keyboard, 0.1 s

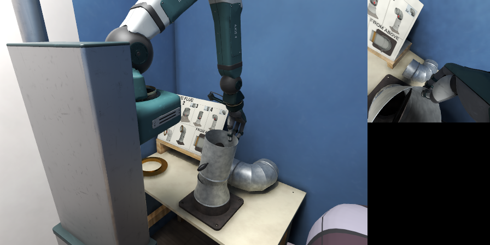R 188 390 785, -25 95 -20, 76 32 57, 0, tips 16 41 124, 21 52 125, 6 53 125. Base. Camera 707, -1 37 93, 100 2 0

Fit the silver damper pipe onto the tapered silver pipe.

> f2 w1
